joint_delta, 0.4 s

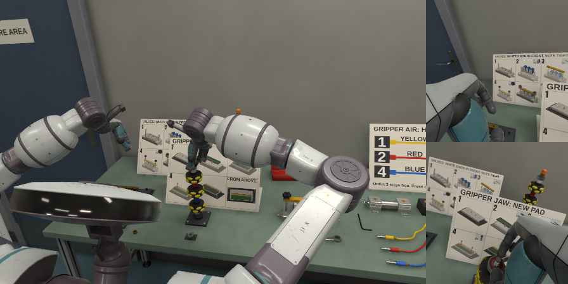R joints 141 37 -83 109 -101 84 -91, 731 5 247, -7 30 -95, 98 -16 -12, 12, tips 25 35 133, 26 79 135, 9 56 79. L joints 134 61 -70 110 69 -90 85, 770 293 303, 20 -31 -93, -84 -54 0, 17, tips 24 -32 133, 26 -84 136, 9 -55 93. Torso joints 298. Base. Camera -213 -333 798, 88 24 -41, 23 -97 -6

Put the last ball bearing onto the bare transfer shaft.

R500500499500501500500498t500501499i500500500 L504495490515496489522501t500500500m500500499 B500500500
